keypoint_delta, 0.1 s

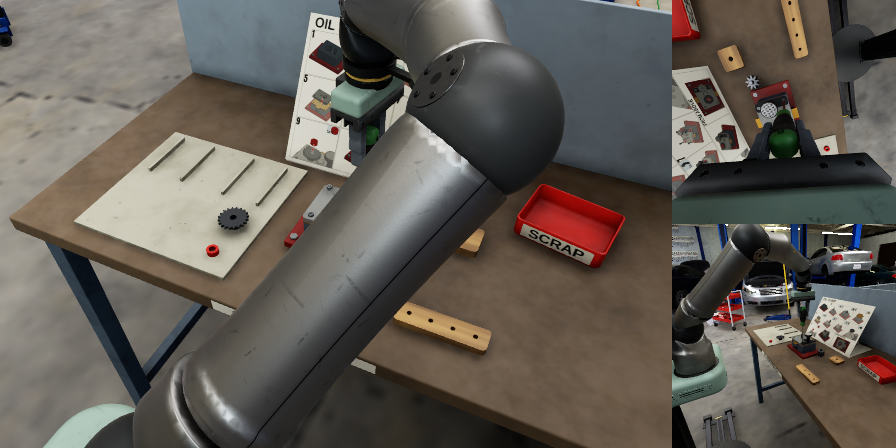R 39 498 656, 0 100 0, -60 0 -80, 33. Camera 741, -1 70 71, 100 1 0

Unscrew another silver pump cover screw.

R501502500471500479528500523
